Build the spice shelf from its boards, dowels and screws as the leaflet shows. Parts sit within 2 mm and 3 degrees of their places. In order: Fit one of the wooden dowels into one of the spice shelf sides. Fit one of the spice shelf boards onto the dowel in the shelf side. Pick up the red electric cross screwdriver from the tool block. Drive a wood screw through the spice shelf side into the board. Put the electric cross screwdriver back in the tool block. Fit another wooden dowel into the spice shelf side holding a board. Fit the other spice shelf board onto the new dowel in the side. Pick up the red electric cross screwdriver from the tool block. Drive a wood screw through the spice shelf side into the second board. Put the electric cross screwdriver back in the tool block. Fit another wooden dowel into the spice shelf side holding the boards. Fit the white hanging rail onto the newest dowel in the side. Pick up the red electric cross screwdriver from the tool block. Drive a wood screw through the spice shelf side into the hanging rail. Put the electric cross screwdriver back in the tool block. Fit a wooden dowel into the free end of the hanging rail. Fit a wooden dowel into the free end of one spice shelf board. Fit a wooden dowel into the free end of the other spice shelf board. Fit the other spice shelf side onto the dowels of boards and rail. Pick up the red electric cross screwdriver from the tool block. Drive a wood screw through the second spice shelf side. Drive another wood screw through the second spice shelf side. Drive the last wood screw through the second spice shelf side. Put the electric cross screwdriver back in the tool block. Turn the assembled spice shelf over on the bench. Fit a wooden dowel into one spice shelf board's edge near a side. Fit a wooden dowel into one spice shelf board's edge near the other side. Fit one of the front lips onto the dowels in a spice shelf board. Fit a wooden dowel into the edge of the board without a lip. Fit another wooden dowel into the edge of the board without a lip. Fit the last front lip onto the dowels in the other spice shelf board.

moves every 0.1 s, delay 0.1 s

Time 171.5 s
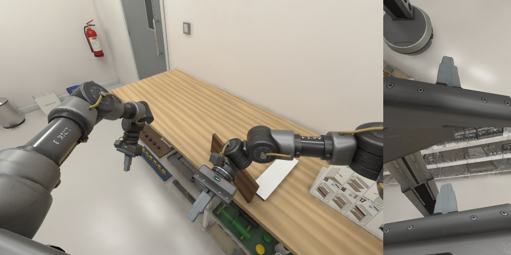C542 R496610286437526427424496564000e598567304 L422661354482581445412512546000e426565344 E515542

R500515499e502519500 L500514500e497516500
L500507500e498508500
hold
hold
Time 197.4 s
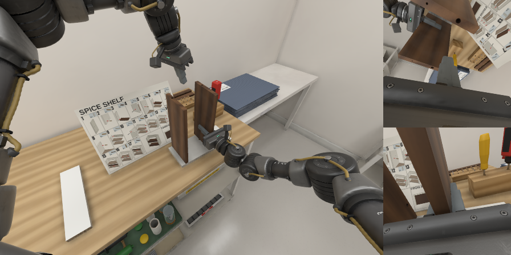C542 R509627395444500583583500556015e586591304 L493569390523594524427500568000e429506329 E512542

L540511522
L526510515
L512507509
hold
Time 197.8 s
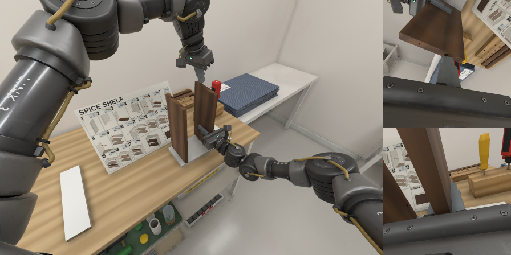C542 R508627395444500583583500556015e586591304 L508572397523594525426500568000e453512330 E512542

hold
hold
hold
L500502500
L500505501500499500500
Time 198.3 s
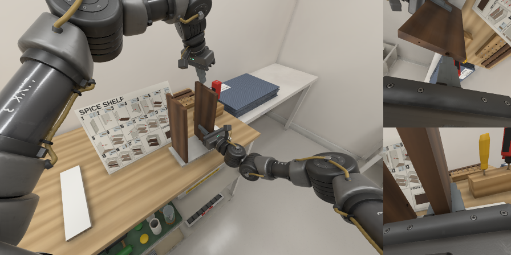C542 R509627395444500583583500556015e586591304 L508573398523594525426500568000e455512330 E512542

R500504500 L500509501
R500506500 L501511501e495503501
R500509500 L500512500
R499509500 L500514500
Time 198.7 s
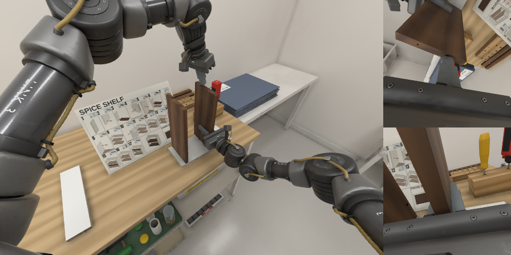C542 R509628395444500583583500556015e586592304 L509575398523594526426500567000e454513331 E512542

R500509500 L500517501
R500509500499500501500 L501520501
L500522501
L500524501
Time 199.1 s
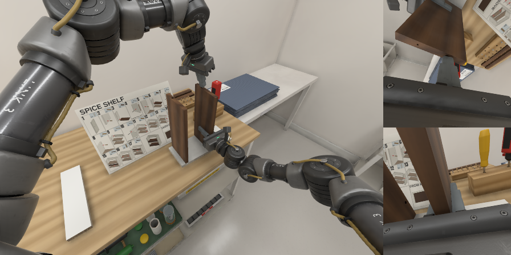C542 R509630396444500583583500556015e585594304 L509577399523593527426499567000e452514332 E512542

L500523501
L500523501
L501523501
hold
